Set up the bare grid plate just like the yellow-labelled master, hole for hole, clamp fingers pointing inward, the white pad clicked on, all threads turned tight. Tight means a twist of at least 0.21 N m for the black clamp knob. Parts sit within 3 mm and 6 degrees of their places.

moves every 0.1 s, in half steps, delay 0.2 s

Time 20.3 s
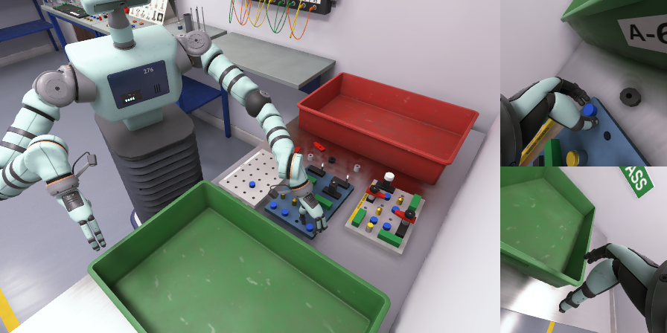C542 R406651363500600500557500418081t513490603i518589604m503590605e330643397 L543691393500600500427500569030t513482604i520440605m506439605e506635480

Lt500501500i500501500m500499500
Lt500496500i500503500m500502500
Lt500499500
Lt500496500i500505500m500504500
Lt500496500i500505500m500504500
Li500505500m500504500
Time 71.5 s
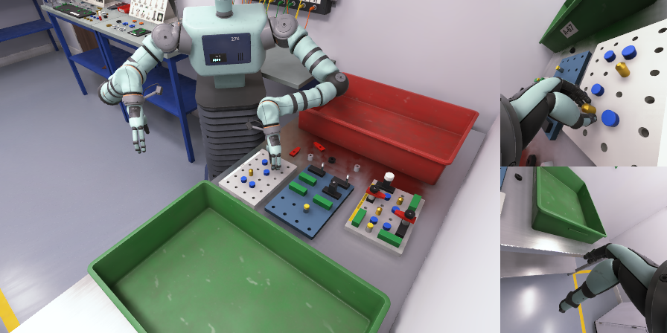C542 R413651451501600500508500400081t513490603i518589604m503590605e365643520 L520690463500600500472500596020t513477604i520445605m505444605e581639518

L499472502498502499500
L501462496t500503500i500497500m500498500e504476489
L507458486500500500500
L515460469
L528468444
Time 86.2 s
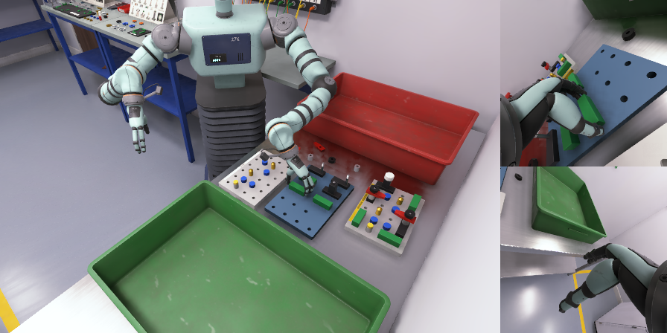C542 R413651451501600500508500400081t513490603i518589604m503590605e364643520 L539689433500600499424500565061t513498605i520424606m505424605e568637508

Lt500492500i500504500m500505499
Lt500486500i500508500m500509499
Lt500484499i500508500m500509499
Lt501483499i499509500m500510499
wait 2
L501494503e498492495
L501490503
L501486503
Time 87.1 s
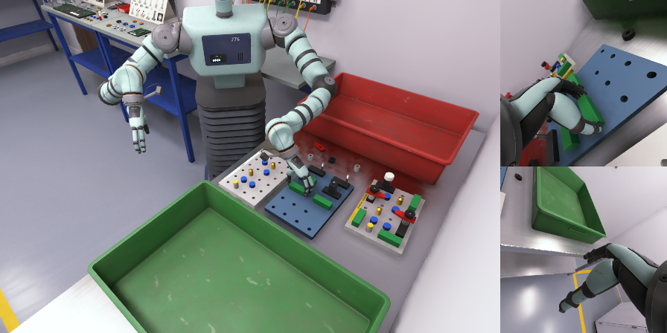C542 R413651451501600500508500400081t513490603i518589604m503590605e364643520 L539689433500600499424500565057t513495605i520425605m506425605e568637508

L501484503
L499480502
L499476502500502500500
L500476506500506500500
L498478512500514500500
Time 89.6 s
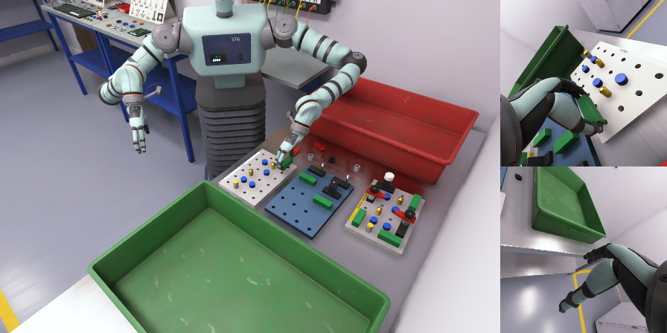C542 R413651451500600500508500400081t513490603i518589604m503590605e364643520 L531684460500600500566500576057t513495605i520425605m506425605e597624528

hold
L499498502
L499502504500502500500
L498506506
L499508504
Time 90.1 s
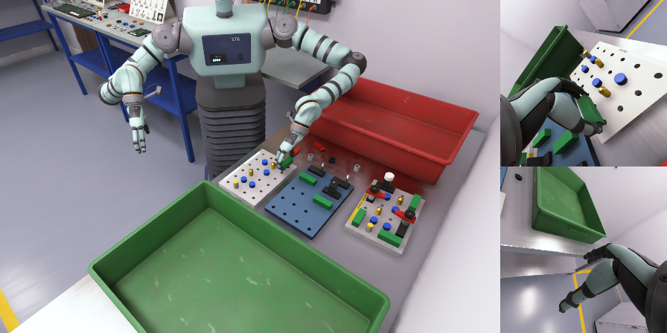C542 R413651451500600500508500400081t513490603i518589604m503590605e364643520 L531685460500600500566500575057t512495605i520425605m506425605e597624528

L499508502
L499508502t501483499m499510499
L499508502
L501510503
L501510503
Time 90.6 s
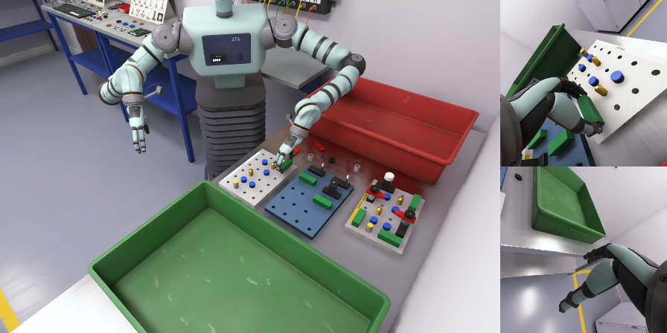C542 R413650451500600500508500400081t513490603i518589604m503590605e364643520 L530687460500600500566500575057t512495605i520425605m505425605e597626528

L501506504
L501502504
hold
hold
L499496502
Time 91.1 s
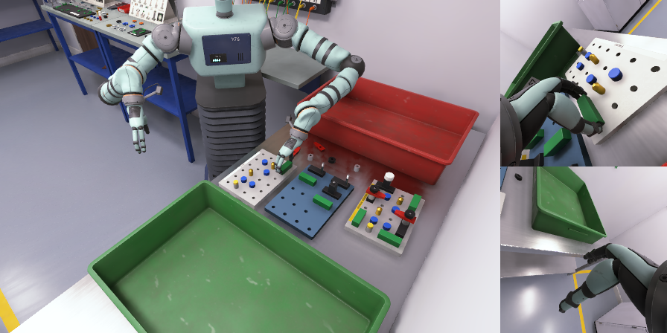C542 R413651451501600500508500400081t513490603i518589604m503590605e364643520 L530690460500600500566500575057t512495605i520425605m505425605e596628528

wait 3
Lt502484499m500509499
L501498503t501493500i500504500m500504500
Lt499500500i500499500m500500501
Lt500501500m500499500
Lt500502500i500498500m500499500
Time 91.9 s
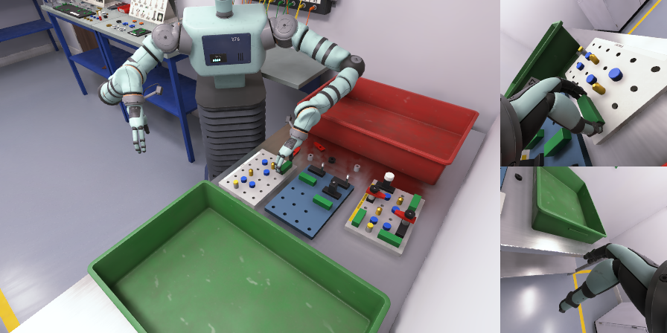C542 R413651451500600500508500400081t513490603i518589604m503590605e364643520 L530689460500600500566500575057t513495605i520425605m505425605e596628528

Lt500502500i500498500m500498499
Lt500502500i500498500m500498500
Lt500502500
Lt500501500i500501500
L499494502t500504500i500497500m500497500
L499492504
L501488504
L501484503
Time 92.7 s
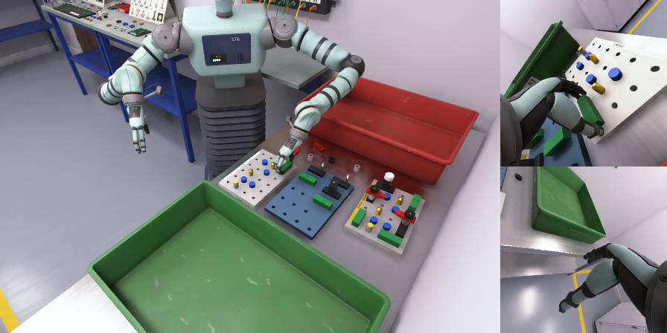C542 R413651451500600500508500400081t513490603i518589604m503590605e364643520 L530689460500600500566500575065t512499605i520422605m505421605e596627528

L501482503
L499482502
L499486502
hold
hold
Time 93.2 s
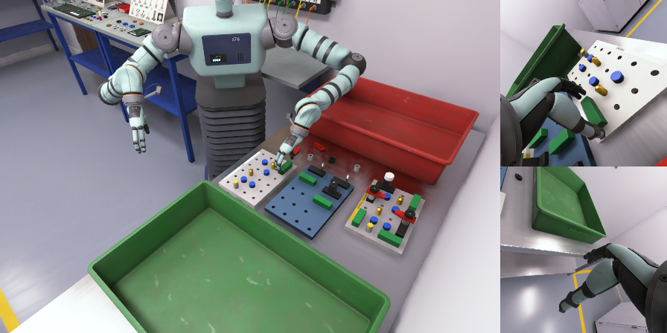C542 R413651451500600500508500400081t513490603i518589604m503590605e364643520 L530686461500600500566500575071t512502605i520419605m505419605e597625529

L500496500i500501500m501501500
L500486500t500495500i500506500m501506500
L505476498t500489500i500512500m500512500
L521470484t500489500i500512500m500512500
L537468468t500490500i500512500m500512500
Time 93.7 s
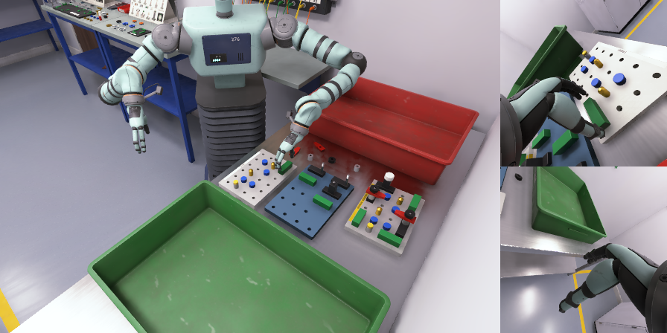C542 R413651451500600500508500400081t513490603i518589604m503590605e364643520 L531684460500600500566500575065t513500605i520422605m506422605e597625528

L551476457t500490500i500505500m500505500
L561488447t500497500i500505500m500505500
L558496451500498500500t500497500m500503500
L546500461t500501500i500501500m500501500
L530502475t500495499i500502499m500502499
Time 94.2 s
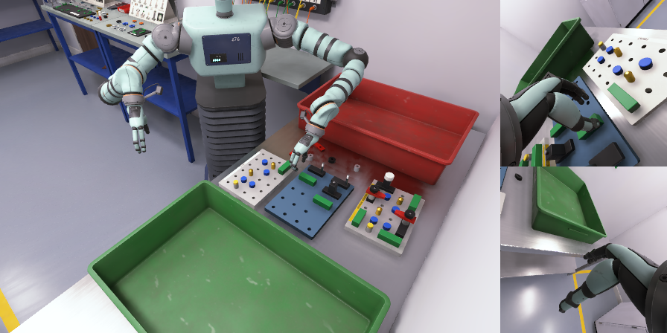C542 R413651451500600500508500400081t513490603i518589604m503590605e364643520 L543679449500600500566500575039t513487605i520435605m505435605e597621527

L517504487t500498500i500501500m500501500
L508502496t500496500i500502500m500502500
L502500501t501491498i500505499m500505499
Lt500499500i501500500m500500501
Lt500502500i500499500m500499500
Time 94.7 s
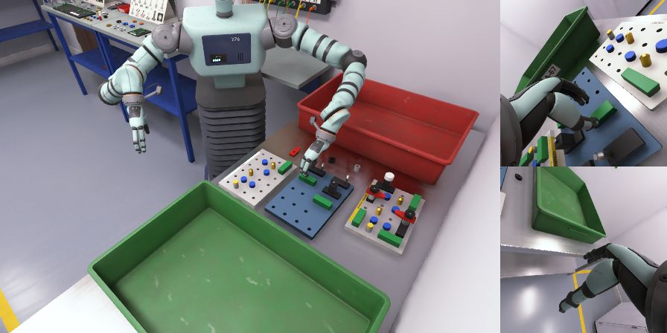C542 R413651451500600500508500400081t513490603i518589604m503590605e364643520 L549680444500600500566500575033t513484605i520438605m505438605e596622525

Li500497501
hold
L499498502
L501506503498498499500
L501516504
L498524506500498500500
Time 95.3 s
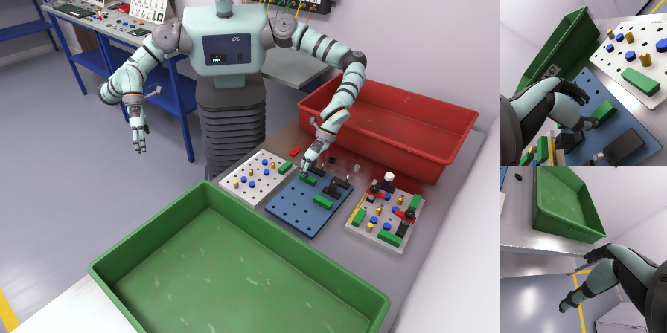C542 R413651451500600500508500400081t513490603i518589604m503590605e364643520 L549680444500600500566500575034t513484604i520437606m505438605e596622525

L499530504
L501526504
L501518503t500497500i500503500m500502500
L499510502i500502500m500501500
L499504502t500491499i500504499m500503499
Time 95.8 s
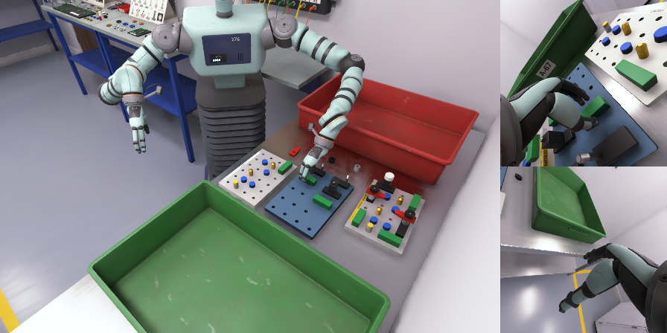C542 R413651451500600500508500400081t513490603i518589604m503590605e364643520 L549688444500600500565500576034t513484604i520437606m505438605e595626526

Lt500499500i500501500m500500501
Lt500495499i500504499m500503499
Lt500500501i500501500m500501500
Lt500497500i500504500m500505500
hold
Lt500496500i500504500
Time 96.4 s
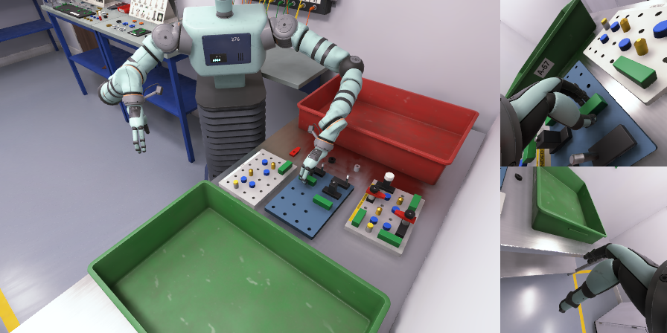C542 R413651451500600500508500400081t513490603i518589604m503590605e364643520 L549689444500600500565500576024t513478604i520442605m505441604e594627526

Li500504500m500505500
Lt500498500i500501500m500501500
Lt501492498i499503499m500504499
Lt501486495i499506498m499506497
Lt501485495i499507498m499507497
Lt501484495i499509498m499509497
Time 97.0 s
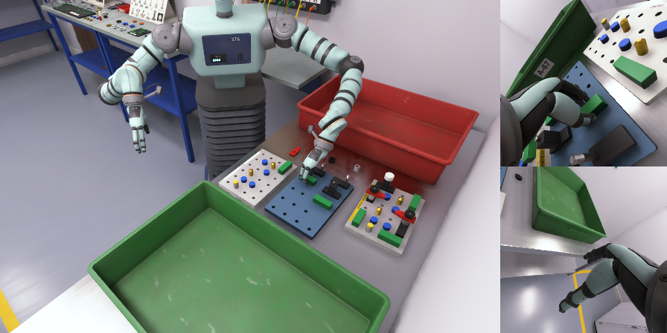C542 R413651451500600500508500400081t513490603i518589604m503590605e364643520 L549689444500600500565500576019t513476605i520445605m506445606e594627526

hold
Lm500508497
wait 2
L499494502
L499490502
L499486502
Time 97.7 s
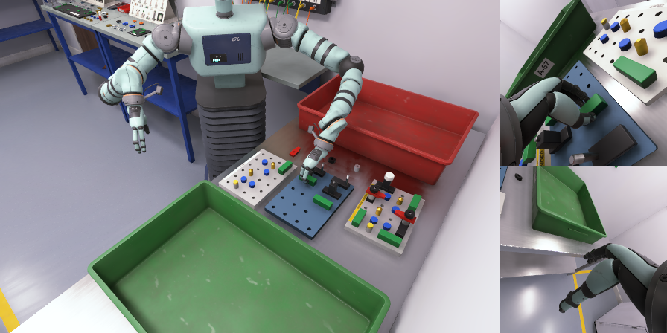C542 R413651451500600500508500400081t513490603i518589604m503590605e364643520 L549689444500600500565500576017t513475604i520446605m505446605e594627526

L499484504
L499480504
L499476502
L494474498
L484474492500502500500
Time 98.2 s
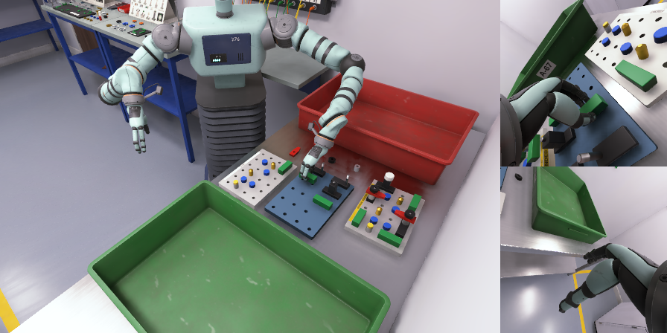C542 R413651451500600500508500400081t513490603i518589604m503590605e364643520 L549686445500600500565500576017t513475604i520446605m505446605e595625526

L459480483
L435486473
L417490466
L400492465
L392494468
